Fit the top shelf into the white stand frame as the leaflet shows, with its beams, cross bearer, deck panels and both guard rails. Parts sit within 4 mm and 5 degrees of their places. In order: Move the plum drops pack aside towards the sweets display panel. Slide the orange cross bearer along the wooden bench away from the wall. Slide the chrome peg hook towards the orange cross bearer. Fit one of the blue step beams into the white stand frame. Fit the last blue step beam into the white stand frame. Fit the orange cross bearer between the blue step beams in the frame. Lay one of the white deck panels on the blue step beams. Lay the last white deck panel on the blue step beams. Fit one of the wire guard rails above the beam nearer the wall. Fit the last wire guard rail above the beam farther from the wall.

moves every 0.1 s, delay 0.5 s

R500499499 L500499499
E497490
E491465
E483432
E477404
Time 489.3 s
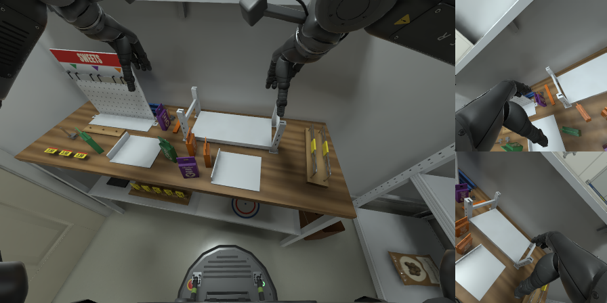C551 R528551332500600500499500600096t515488623i521606624m504606625r487607622l472604602e603522288 L440549354500600500501500400096t515512623i521394624m504394625r487393622l472396602e389543288 E500545

E474393
E477404
E484434
R501499499
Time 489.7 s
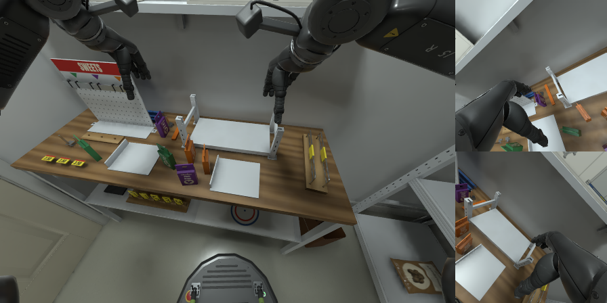C547 R526552332500600500498500600096t515488623i521606624m504606625r487607622l472604602e602523289 L438550352500600500503500400096t515512623i521394624m504394625r487393622l472396602e388545285 E498541

hold
hold
hold
hold
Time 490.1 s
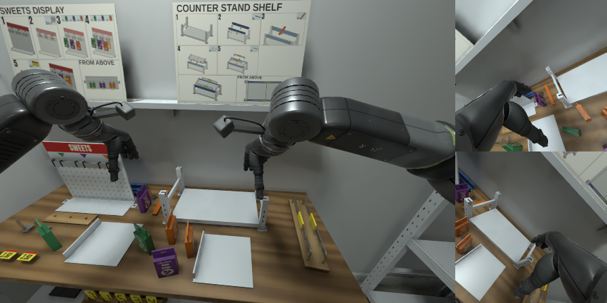C524 R516562331500600500488500599096t515488623i521606624m504606625r487607622l472604602e596532296 L426559342500600500513500401096t515512623i521394624m504394625r487393622l472396602e383554270 E493518

hold
hold
E505514
E514541
E524570
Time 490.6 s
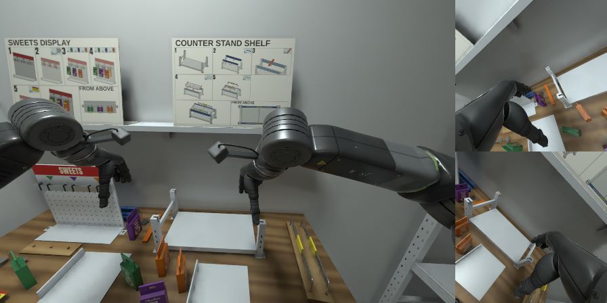C519 R514564331500600500486500599096t515488623i521606624m504606625r487607622l472604602e594534298 L424561341500600500514500401096t515512623i521394624m504394625r487393622l472396602e382556268 E492513

E530587
E529582
E520557
hold
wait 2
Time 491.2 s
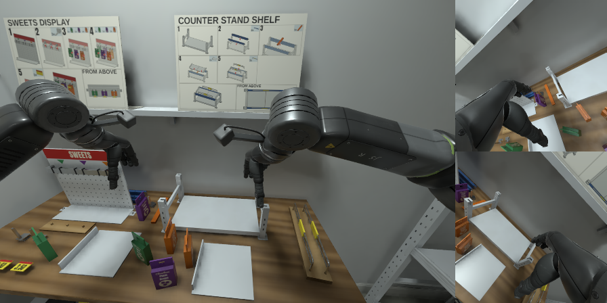C526 R519561331500600500490500599096t515488623i521606624m504606625r487607622l472604602e597531294 L428558344500600500510500401096t515512623i521394624m504394625r487393622l472396602e384553273 E494520

hold
hold
hold
B501500499
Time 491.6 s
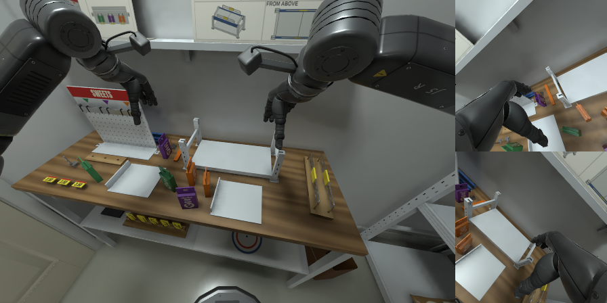C542 R529554330500600500500500600096t515488623i521606624m504606625r487607622l472604602e604525286 L440552352500600500500500400096t515512623i521394624m504394625r487393622l472396602e389546286 E500536

B506502489
L501499499 B515506472
B524509454
B529511446
B529511447
B523509459
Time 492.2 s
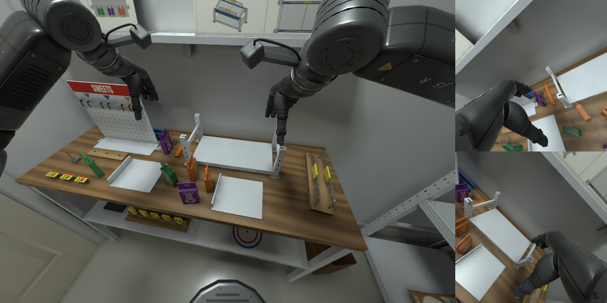C543 R529554330500600500500500600096t515488623i521606624m504606625r487607622l472604602e604525285 L441552353500600500500500400096t515512623i521394624m504394625r487393622l472396602e389546287 E500537

B513505476
hold
hold
hold
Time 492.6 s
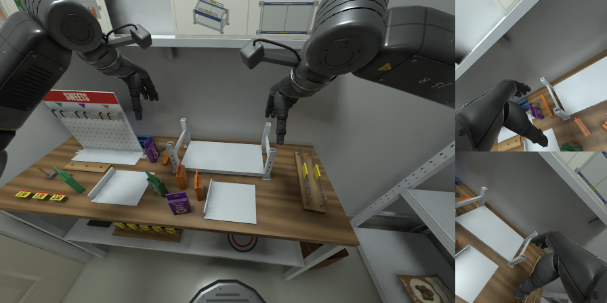C543 R529554331500600500500500600096t515488623i521606624m504606625r487607622l472604602e604525286 L441551353500600500500500400096t515512623i521394624m504394625r487393622l472396602e389546288 E500537

hold
hold
hold
hold
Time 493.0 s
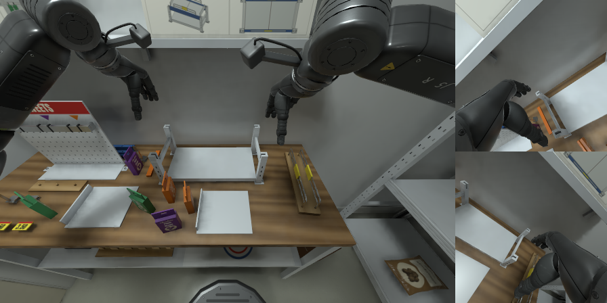C543 R529554329500600499500501600096t515488623i521606624m504606625r487607622l472604602e604524283 L441552352500600499500499400096t515512623i521394624m504394625r487393622l472396602e389546285 E500537

hold
R501499498 L496502498500506501500t500497501i500503501m500504500r500504500l500503502
L491509501500512503500t500491501i500509501m500509500r500510500l500507504
R500500500 L484517502500521505500t500488501i500511501m500512500r500512500l500509504
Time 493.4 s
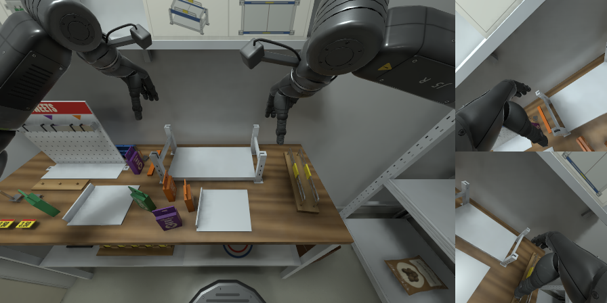C543 R529554330500600500500500600096t515488623i521606624m504606625r487607622l472604602e604525286 L441552353500600500500500400096t515512623i521394624m504394625r487393622l472396602e389546287 E500537

L479521502501529507500t500488500i500512500m500512500r500512500l501509504
L476523502502533508500t500489500i500511500m500512500r500512500l501508503
L475523501503533507500t500488500i500511500m500512500r500512500l500509502
L475523501504534507500t500487500i500511500m500512500r500512500l500513501
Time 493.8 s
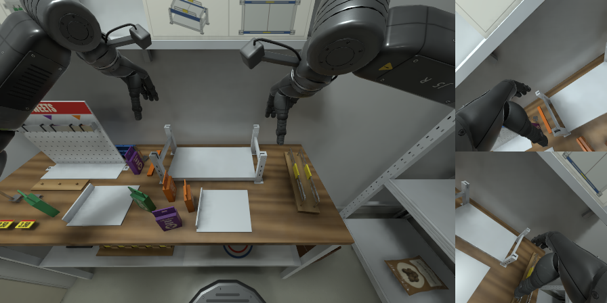C543 R529554330500600500500500600096t515488623i521606624m504606625r487607622l472604602e604525285 L441552353500600500497500400096t515512623i521395624m504395625r487394622l472396603e389546287 E500537

L475524501504534507500t500494500i500507500m500507500r500506500l500508500
L474523501505534506500t500492500m500502500r500504500l500505500
L471525500506534506500t500501500i500502500m500502500r500502500l500502500
L469527499507534505500t500497500i500504500m500504500r500504500l500503500
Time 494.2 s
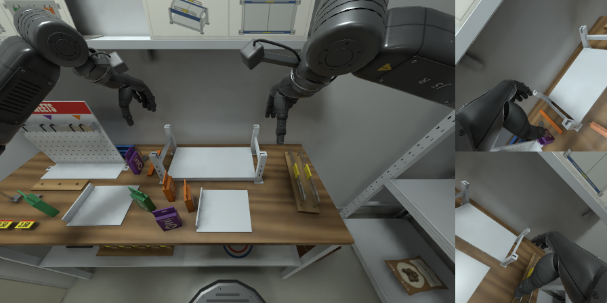C543 R529554330500600500500500600096t515488623i521606624m504606625r487607622l472604602e604525285 L433560354491600502462499407071t515497624i521411626m504410625r488410622l473407608e383552281 E500537

L468530499507534504500t500493499i500505499m500503499e493510488
L469532500507534503500t501480497i500510499m500505499
L470535501508533503500t500499500i500501500m500501500
L476536501507527502500i500498501
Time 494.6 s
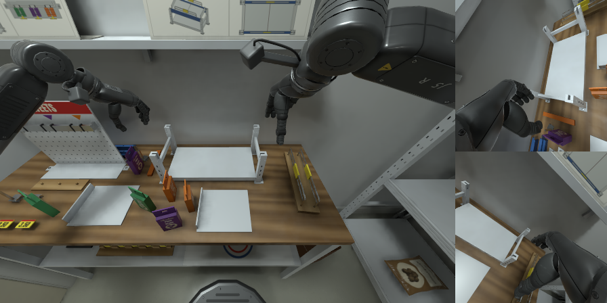C543 R529554330500600500500500600096t515488623i521606624m504606625r487607622l472604602e604525285 L423569355485598512428498430051t515486624i521421626m504421625r488420622l473419609e378559275 E500537

L483534500505520502500
L492520500503511501500i500498500
L498507499t500502500
hold
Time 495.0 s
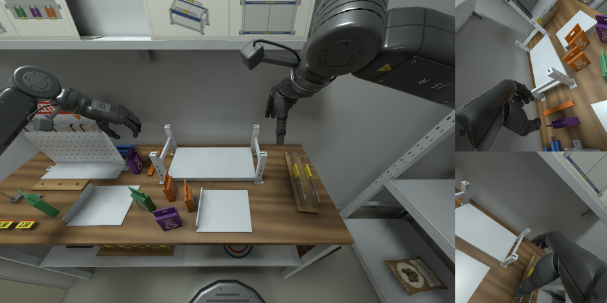C543 R529554331500600500500500600096t515488623i521606624m504606625r487607622l472604602e604525285 L409582356490595529403497476035t515476624i521427625m504425625r488424622l473422609e375563270 E500537

hold
hold
hold
hold
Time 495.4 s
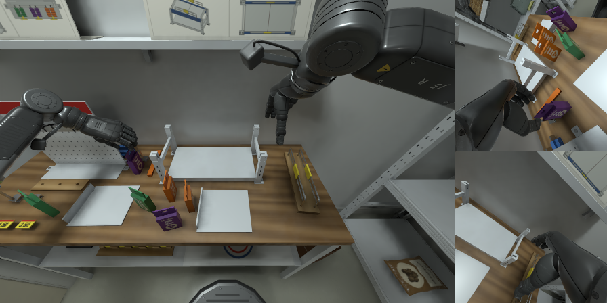C543 R529554331500600500500500600096t515488623i521606624m504606625r487607622l472604602e604525285 L402595357498593537400496504040t515480624i521425626m504425625r488424622l473422609e376568270 E500537

L501497499
hold
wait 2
L501504499
L501511499
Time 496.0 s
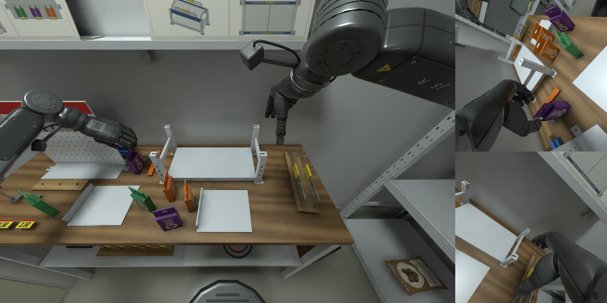C543 R529554331500600500500500600096t515488623i521606624m504606625r487607622l472604602e604525285 L402596357499593538400496506042t515482624i521425625m504425625r488424622l473422609e376568270 E500537

L501521499
L501528500
L501530500
L501525500t500497500i500503500m500502500r500503500l500503500
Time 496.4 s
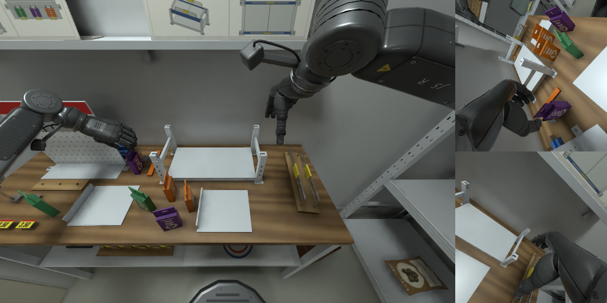C543 R529554331500600500500500600096t515488623i521606624m504606625r487607622l472604602e604525285 L402595357499593538400496506042t515482624i521425625m504425625r488424622l473422609e376568270 E500537

L501517499t500496500i500502500m500501500
L501509499t500492499i500504499m500502500
L501503499t500499500i500501500m500500501
Lt500496500i500503500m500502500
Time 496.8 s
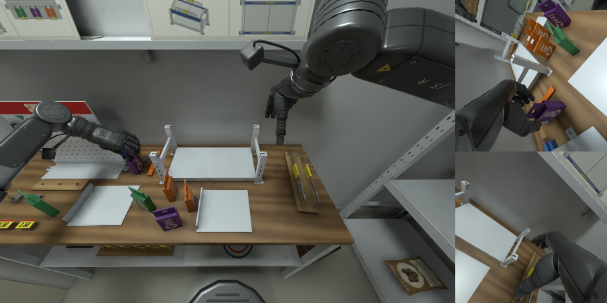C543 R529554331500600500500500600096t515488623i521606624m504606625r487607622l472604602e604525285 L402605357499593538400496506042t515482624i521425625m504425625r488424622l473422609e376571269 E500537

Lt500503501i500499501m500501500
Lt500499500i500502500m500503499r500503500l500503500
Lt500496500i500505500m500505500r500505500l500505500
Li500506500r500505500l500505500
